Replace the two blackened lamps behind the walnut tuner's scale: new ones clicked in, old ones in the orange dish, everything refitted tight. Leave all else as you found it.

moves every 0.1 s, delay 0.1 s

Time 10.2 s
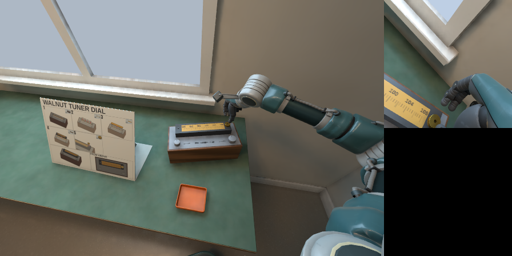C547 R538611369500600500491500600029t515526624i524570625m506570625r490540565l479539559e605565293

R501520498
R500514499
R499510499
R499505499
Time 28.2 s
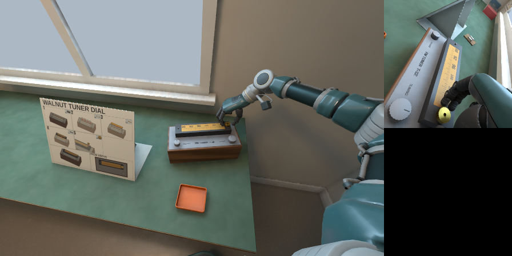C547 R539618369501600500402501518030t515525624i524570625m507570625r490541562l479539556e602555298

R498500498501541500500r500500502
R498500497501539500500r500500502l500500501
R498499497501538501500r500500502l500500501
R498499498500539500500
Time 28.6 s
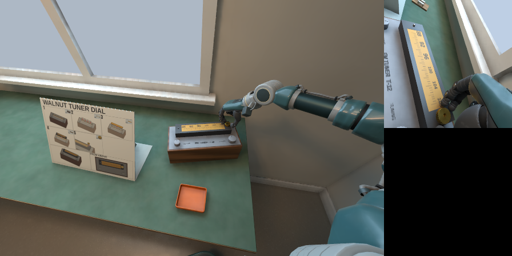C547 R539618369501600500428501569030t515525624i524570625m507570625r490541564l479538558e607553291

R499499499500540500500r500499501
R498499499500542500500
R498500499500547500500
R498500499500554500500e479499527
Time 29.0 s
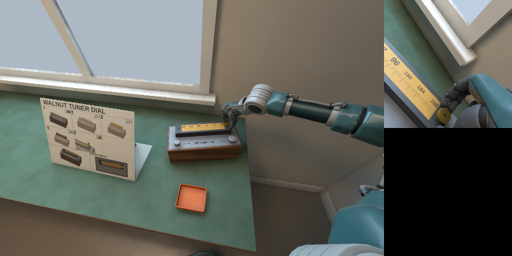C547 R538618369500600499475501597030t515525624i524570625m507570625r490540566l479538559e607553292

R498499500501558499500
R498499499500560499500e462499539
R498500499500561499500
R499499499500561499500e457503536
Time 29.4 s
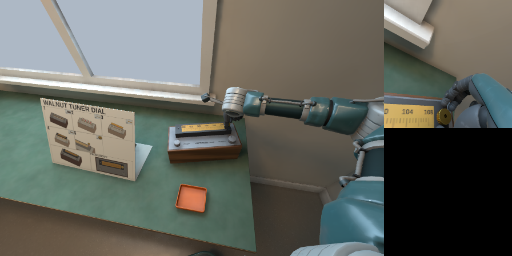C547 R538619369499600500549500587030t515525624i524570625m507570625r490540566l479538559e596553304

R499500499499561499500
R499500499499561500500e457500528
R498501498498561500500t500504500i500495500m500495500
R498499498499560500500
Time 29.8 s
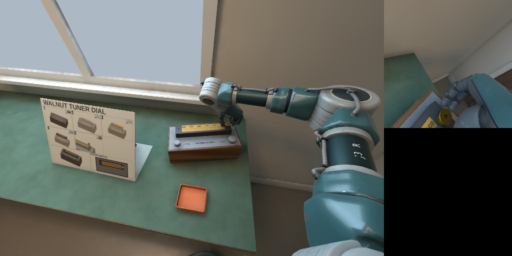C547 R538619369500600501598500522030t515525624i524570625m507570625r490540566l479538559e580555316

R499499498499548500500i500495500m500495500
R499498499499526500500t500503500i500495500m500501500
Rt500503500i499500500m500501500
R499499498t500503501i500501500
